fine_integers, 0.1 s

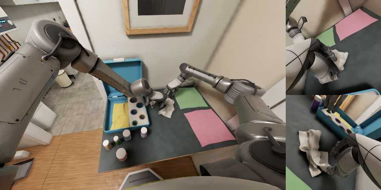R 641 -364 73, 0 2 -100, -11 99 2, 29, tips 15 28 134, 24 73 135, 7 73 135, -11 74 131. L 502 -193 135, 1 -1 -100, -16 99 -1, 31, tips 15 -28 134, 25 -75 135, 7 -76 135, -11 -76 131. Base. Head -12 46. Camera 136 -19 662, 68 -14 -72, -20 -98 0
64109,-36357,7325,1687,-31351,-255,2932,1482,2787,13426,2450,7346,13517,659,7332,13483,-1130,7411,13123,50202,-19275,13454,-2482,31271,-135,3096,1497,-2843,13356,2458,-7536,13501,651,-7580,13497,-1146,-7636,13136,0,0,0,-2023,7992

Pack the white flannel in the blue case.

64155,-36356,6883,2235,-31304,-274,2916,1455,2838,13351,2478,7424,13606,662,7323,13486,-1129,7475,13101,49716,-20306,13154,-4254,31106,-244,3327,1397,-2543,13355,2458,-7573,13525,651,-7580,13521,-1150,-7653,13141,-1,-3,-3,-2025,7992
